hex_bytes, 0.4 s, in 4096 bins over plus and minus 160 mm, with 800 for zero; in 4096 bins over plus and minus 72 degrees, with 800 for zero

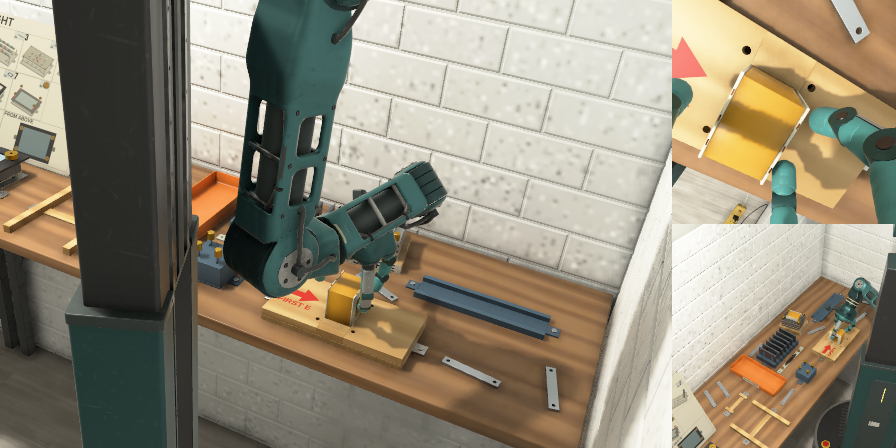R 108 715 981, 5 99 16, 91 2 -41, 70, tips 0 -73 151, 25 14 157, -25 14 157. Base. Camera 794, 5 52 85, 100 -9 0

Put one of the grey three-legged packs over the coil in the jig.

7FF80280C80080080044B8007377B188984F7F27718557F2800800800
